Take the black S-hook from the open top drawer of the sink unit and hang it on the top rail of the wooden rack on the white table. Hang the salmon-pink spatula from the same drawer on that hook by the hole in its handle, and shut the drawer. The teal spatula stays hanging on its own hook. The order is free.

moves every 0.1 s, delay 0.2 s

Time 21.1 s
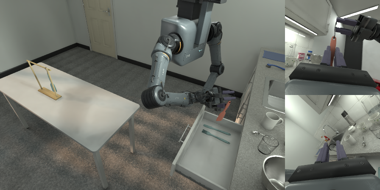C538 R641657450600500509507558419026e517625403 L640684455507441420400500491016e659675562

hold
hold
L500500500500500500524
hold
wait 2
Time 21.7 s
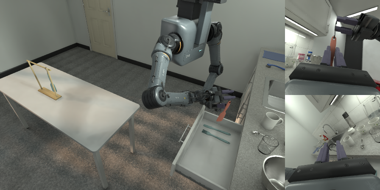C538 R641657451600500509507553416026e518625403 L640684455507440420400500491016e657676562

hold
hold
L500500502
L499501510e498500511
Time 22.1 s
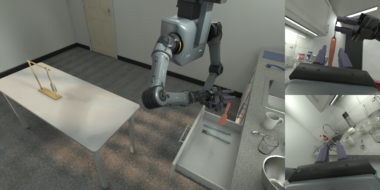C538 R641657451600500509507553416026e518625403 L640684455508440420400500491040e657676562

R500500500 L497504520e495500522
L493508533502499501500e490500535
R498501499499500500500 L486510540504498503500e485499544
R492501494499500502500 L472512536510494508500e479499541
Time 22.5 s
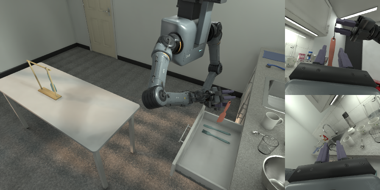C538 R641657451600500509507553416026e518625403 L639685459507440420400500491040e656676567

R484502487498501504500 L458513526516491513500
R473503479497502505500 L449513519519489515500
R466504473496502507500 L448515517520488515500
R462504470495502508500 L450518517520488516500e441498519
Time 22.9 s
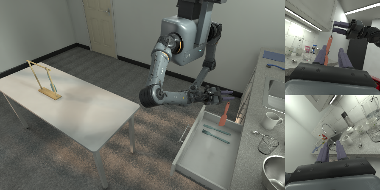C538 R639658449600502509506552415026e513622404 L630689473518451415402492484040e648676584

R461504469495502508500 L454521515520488516500e435493519
R461505469495502509500 L464528512521488516500
R461505469495502509500 L473536509521488516500
R462504468495502508500 L483544505521488516500
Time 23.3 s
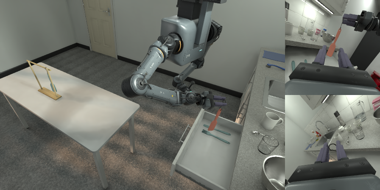C538 R621660435599515504497546411026e492610409 L606698481544490411412476459040e623675592

R461504468495502508500 L491550503521489516500
R461504468495502509500 L496555501520489516500
R461505469496502509500 L499557500520489515500
R461505468495503508500e476492533 L503554497516491512500
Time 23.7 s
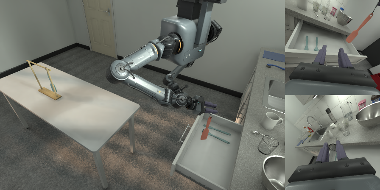C538 R606661423596526500490539408026e473601423 L597714484556525421426473439040e602671591

R461504468495503508500e479494530 L507547495510494508500
R461504469495502508500e484494527 L509535496505497504500e502504480
R461504469495502508500e488493522 L508522496e506503485
R461505468495502509500e491495518 L505511497
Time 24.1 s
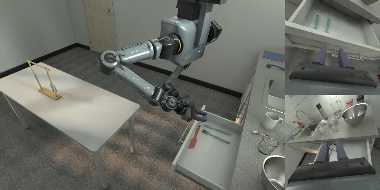C538 R586664407591540493480529406026e462597438 L598740483558556441442478422040e593671581

R460505468495502509500
R460504468495503509500
R460504469496503509500
R460503469496502508500
